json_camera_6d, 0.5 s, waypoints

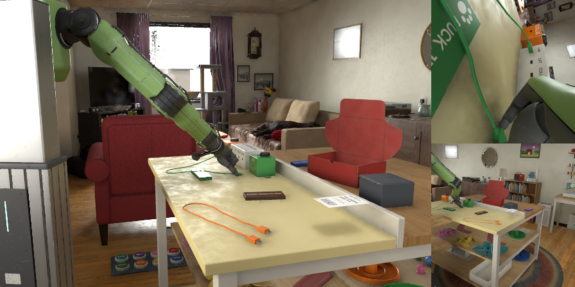R 80 115 1564, 63 77 12, 4 -19 98, 10, tips 14 28 124, 15 63 126, 6 43 74, -10 40 66. Base. Camera 387, -1 -99 -17
{"arm": {"position": [0.080, 0.115, 1.564], "rotation": [-0.779, 0.609, 0.149, 0.041, -0.187, 0.982], "gripper": 0.010, "thumb": [0.014, 0.028, 0.124], "index": [0.015, 0.063, 0.126], "middle": [0.006, 0.043, 0.074], "ring": [-0.010, 0.040, 0.066]}, "base": [0.000, 0.000, 0.000]}

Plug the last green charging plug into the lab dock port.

{"arm": {"position": [0.080, 0.115, 1.564], "rotation": [-0.779, 0.609, 0.150, 0.041, -0.188, 0.981], "gripper": 0.000, "thumb": [0.016, 0.040, 0.122], "index": [0.017, 0.050, 0.122], "middle": [0.006, 0.043, 0.074], "ring": [-0.010, 0.040, 0.066]}, "base": [0.000, 0.000, 0.000]}
